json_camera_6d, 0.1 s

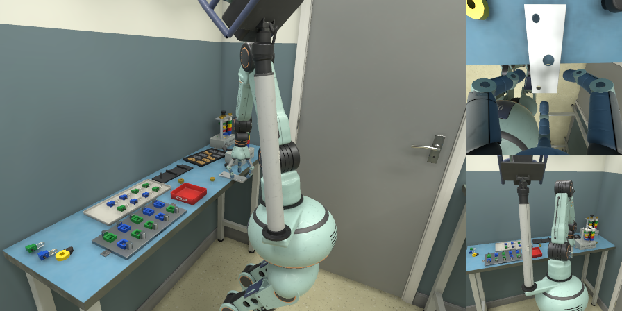R 33 91 1332, -2 93 36, 85 -17 49, 70, tips 0 -43 146, 37 21 146, -38 22 147. Base. Camera 597, 3 -93 -36
{"arm": {"position": [0.033, 0.091, 1.332], "rotation": [-0.523, -0.319, 0.790, 0.852, -0.172, 0.494], "gripper": 0.070, "thumb": [0.000, -0.043, 0.146], "index": [0.037, 0.021, 0.146], "middle": [-0.038, 0.022, 0.147]}, "base": [0.000, 0.000, 0.000]}

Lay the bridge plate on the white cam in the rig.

{"arm": {"position": [0.035, 0.096, 1.334], "rotation": [-0.517, -0.312, 0.797, 0.856, -0.168, 0.490], "gripper": 0.071, "thumb": [0.000, -0.043, 0.146], "index": [0.037, 0.021, 0.146], "middle": [-0.038, 0.022, 0.147]}, "base": [0.000, 0.000, 0.000]}
